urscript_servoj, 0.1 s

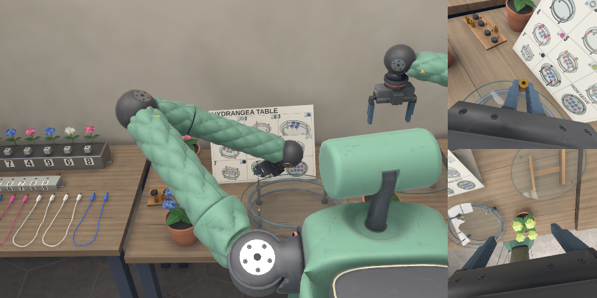R joints 112 53 -90 119 -70 99 -113, 632 -215 382, 0 0 -100, 0 -100 0, 110. L joints 117 38 -127 133 60 -91 137, 659 205 173, 53 44 -72, 66 -75 4, 16. Torso joints 585. Camera -555 257 1168, 80 5 -59, 1 -100 -7
servoj([1.9492, 0.9293, -1.5657, 2.0755, -1.2279, 1.7269, -1.9678]) # right
rq_move(0) # right
servoj([2.0494, 0.6686, -2.2092, 2.3132, 1.0405, -1.5922, 2.3963]) # left
rq_move(218) # left
set_torso([0.585])

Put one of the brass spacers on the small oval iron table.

servoj([2.0370, 0.6106, -2.2583, 2.3252, 0.9394, -1.6752, 2.4353]) # left
rq_move(255) # left
